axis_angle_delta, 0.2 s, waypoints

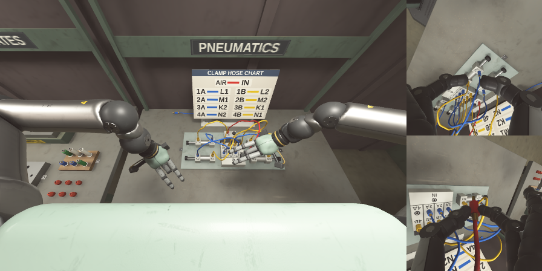R 365 -183 272, -8 59 -81, -26 77 59, 8, tips 0 -13 144, 23 78 145, 0 12 145, -23 82 144. L 339 154 271, 10 -11 -99, 83 56 2, 15, tips 0 17 129, 23 -102 129, 0 -16 131, -23 -101 130. Base. Head 0 57. Camera 126 -2 817, 54 0 -84, 0 -100 0

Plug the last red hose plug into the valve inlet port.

right position: 0.6 -1.2 -3.0; rotation: -0.41 -0.76 0.51 15.8; gripper: 0.0; thumb: 0.0 2.8 -1.6; index: 0.0 0.0 0.0; middle: 0.0 -4.1 -2.8; ring: 0.0 0.0 0.0
left position: -0.6 5.1 -1.8; rotation: 0.69 0.25 -0.68 2.2; gripper: 1.5; thumb: 0.0 0.0 0.0; index: 0.0 0.1 0.0; middle: 0.0 -0.1 0.0; ring: 0.0 -0.1 -0.1
base: 0.0 0.0 0.0
